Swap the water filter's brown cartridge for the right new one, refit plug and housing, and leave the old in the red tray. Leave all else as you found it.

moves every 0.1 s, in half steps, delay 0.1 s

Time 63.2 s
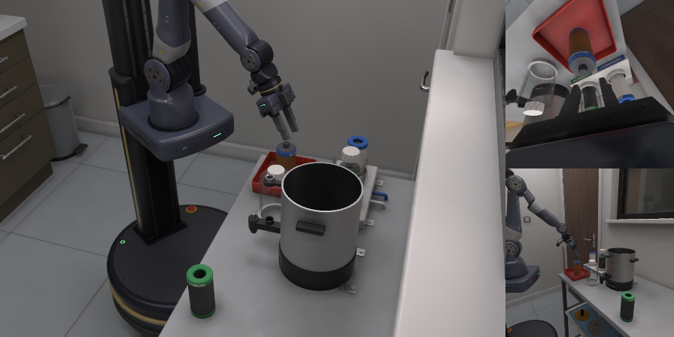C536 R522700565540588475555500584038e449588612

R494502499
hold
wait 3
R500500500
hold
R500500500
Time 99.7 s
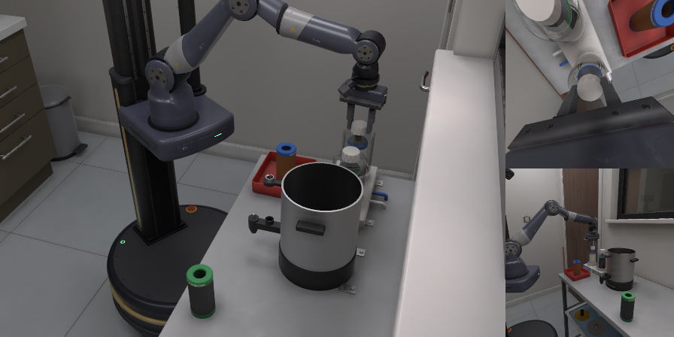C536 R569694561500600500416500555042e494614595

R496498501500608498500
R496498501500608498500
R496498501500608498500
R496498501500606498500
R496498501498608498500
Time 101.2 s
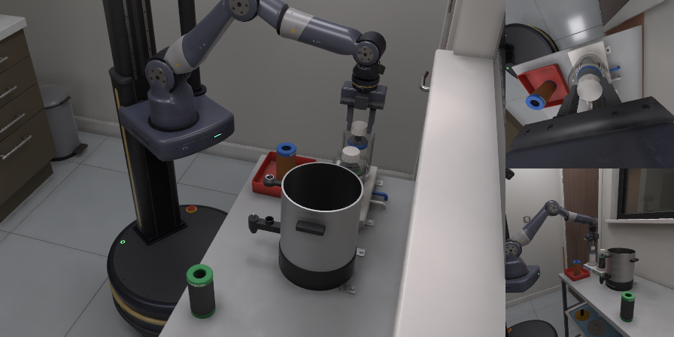C536 R569694561500600501592501461042e494615595

R496498501498592498500
R496498501498578498500
R496498501498562500500
R496498501498548500500
R496498501498528500500
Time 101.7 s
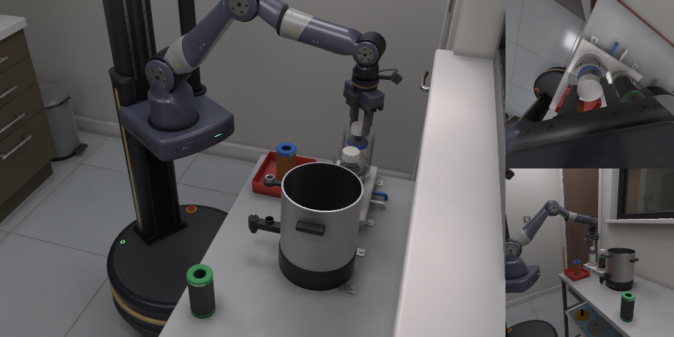C536 R569694561500600501540501409042e494615595

hold
hold
R496498501498522500500
R496498501498536500500
R496498501498528500500
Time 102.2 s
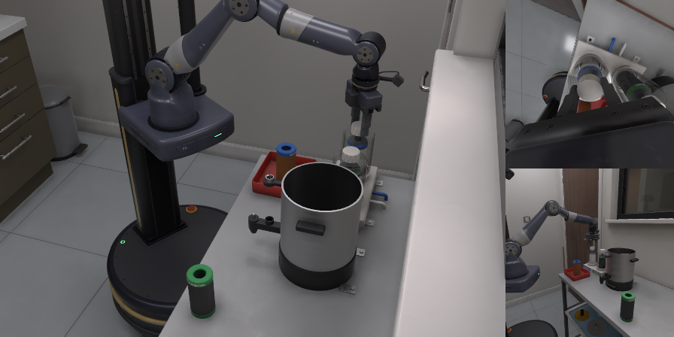C536 R569694561500600501530501405043e494615595

hold
hold
R496498501498508500519
hold
hold
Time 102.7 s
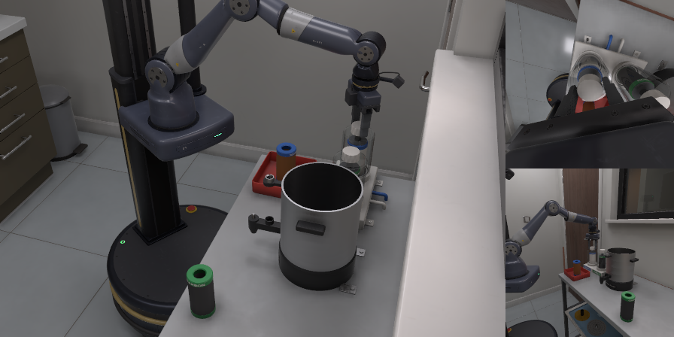C536 R569694562499600500523500403052e494615595

hold
hold
R496496501
R496494501
R496484501
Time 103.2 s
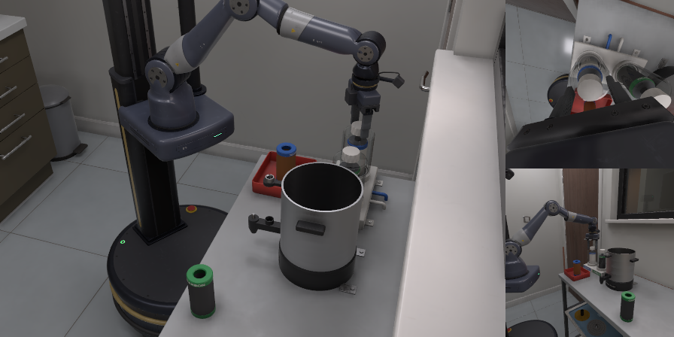C536 R569694562499600500521500402062e494615595

R496472501
R496450501500500498500
R492432501499498496528
R481428506494490489500
R470438512489484482500
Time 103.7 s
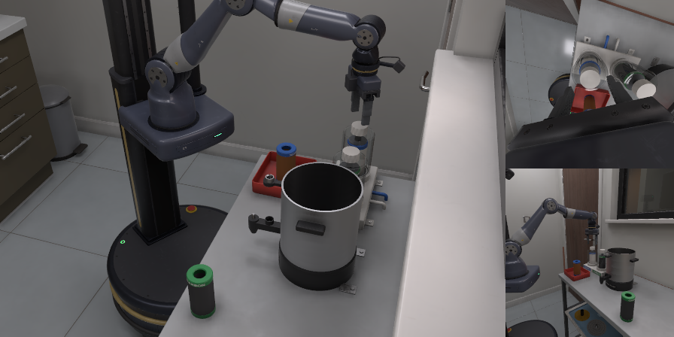C536 R568682562502600499522499402069e491612596

R462454517484482479500
R462472517484480477500
R462480517484478477500
R462480517486480478500
R460480517484480479500
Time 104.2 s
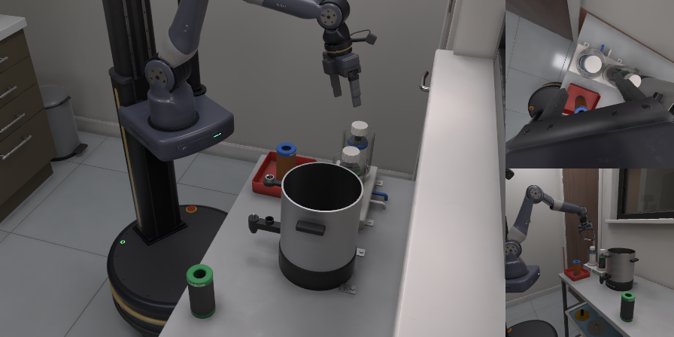C536 R558673566524596487537478410090e472596605

R462482517484480479500
R470484514489484482500
R479488508494490487500
R489494504497494494500
R496498501498498498500
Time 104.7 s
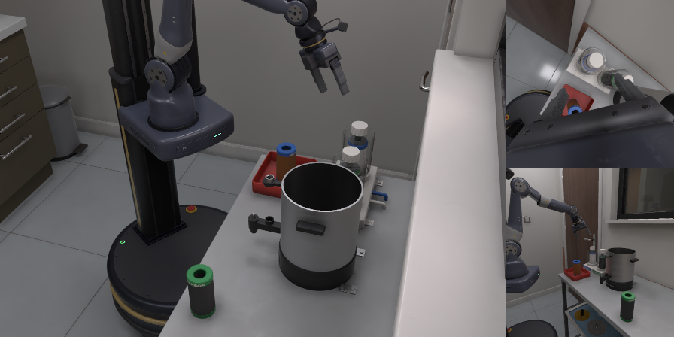C536 R551669569541589481544463418090e455589613

hold
hold
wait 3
R500500500
hold
hold
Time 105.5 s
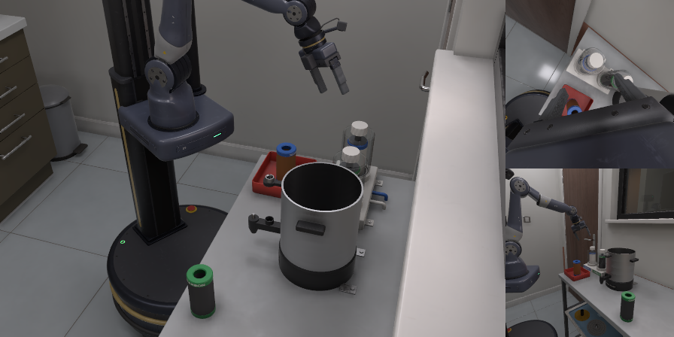C536 R551670569541589481544462419090e454588613

hold
hold
hold
hold
hold
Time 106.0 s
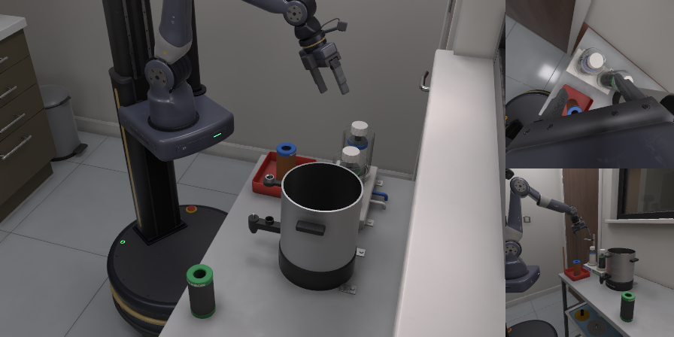C536 R551670569541589481544462419090e454588613

hold
hold
hold
hold
hold
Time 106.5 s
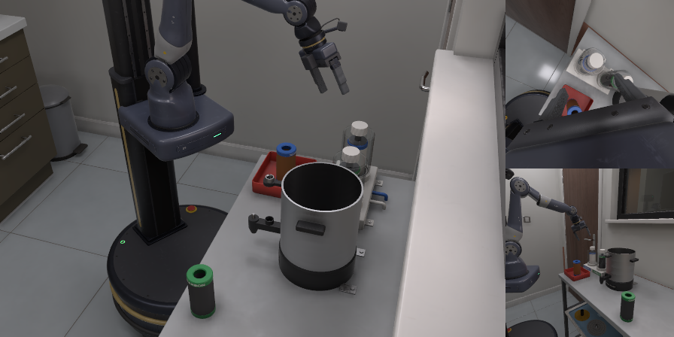C536 R551670570541589481544462419090e454588613

done
